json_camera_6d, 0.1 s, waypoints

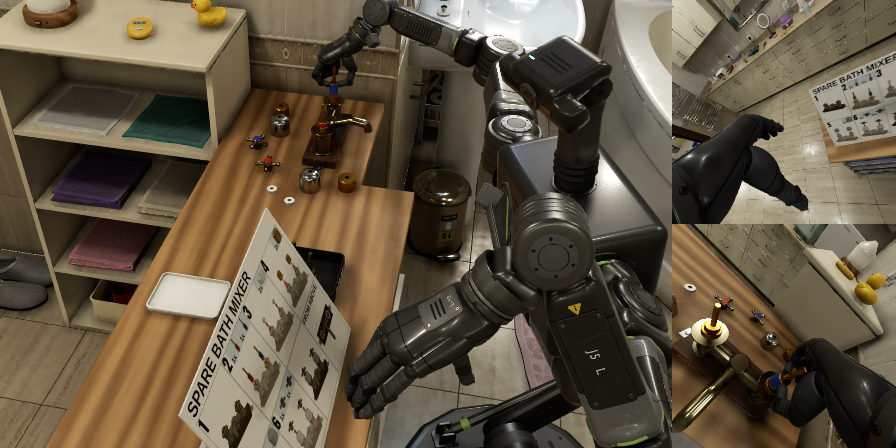R -5 -335 1854, -2 77 64, -100 -3 0, 8, tips 18 31 106, 18 63 108, 7 45 62, -10 42 56, -22 41 51. L 79 164 783, -2 77 64, 99 -9 14, 96, tips 15 12 123, 21 -106 124, 4 -106 125, -13 -107 122, -28 -104 102. Base. Camera 1838, 2 -77 -64
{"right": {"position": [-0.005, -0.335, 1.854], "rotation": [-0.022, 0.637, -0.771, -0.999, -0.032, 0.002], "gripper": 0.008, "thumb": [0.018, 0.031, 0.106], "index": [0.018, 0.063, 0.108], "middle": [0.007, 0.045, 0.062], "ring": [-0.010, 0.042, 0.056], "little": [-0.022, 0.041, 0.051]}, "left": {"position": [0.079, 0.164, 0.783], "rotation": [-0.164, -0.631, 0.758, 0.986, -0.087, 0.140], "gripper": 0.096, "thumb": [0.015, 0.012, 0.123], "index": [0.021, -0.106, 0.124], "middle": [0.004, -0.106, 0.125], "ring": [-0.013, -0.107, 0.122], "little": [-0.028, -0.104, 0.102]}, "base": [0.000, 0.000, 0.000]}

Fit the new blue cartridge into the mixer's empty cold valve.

{"right": {"position": [-0.005, -0.337, 1.857], "rotation": [-0.016, 0.632, -0.775, -1.000, -0.025, 0.000], "gripper": 0.000, "thumb": [0.018, 0.036, 0.104], "index": [0.019, 0.056, 0.105], "middle": [0.007, 0.044, 0.063], "ring": [-0.011, 0.043, 0.056], "little": [-0.021, 0.041, 0.051]}, "left": {"position": [0.079, 0.164, 0.783], "rotation": [-0.164, -0.632, 0.757, 0.986, -0.090, 0.139], "gripper": 0.096, "thumb": [0.015, 0.012, 0.123], "index": [0.021, -0.106, 0.124], "middle": [0.004, -0.106, 0.125], "ring": [-0.013, -0.107, 0.122], "little": [-0.028, -0.104, 0.102]}, "base": [0.000, 0.000, 0.000]}
